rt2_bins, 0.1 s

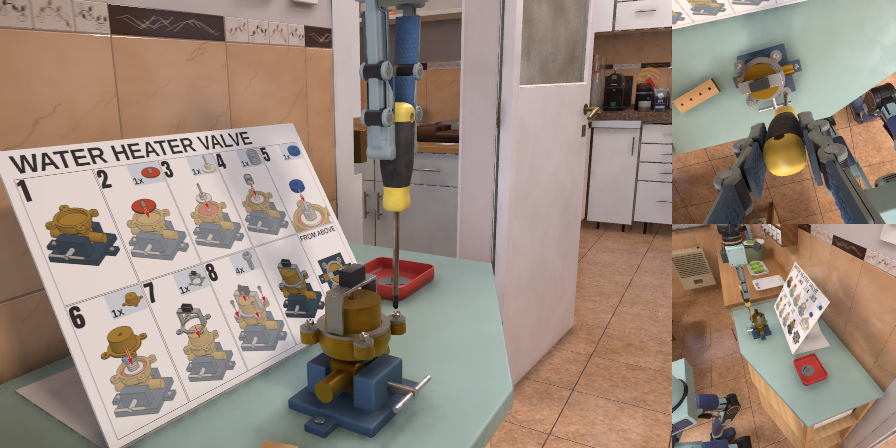R 438 203 1112, 0 0 -100, -13 -99 0, 31. Base. Camera 239 718 1157, 44 -87 -23, -90 -44 -3

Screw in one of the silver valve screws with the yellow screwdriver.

0 127 128 128 128 128 174 214 128 128 128
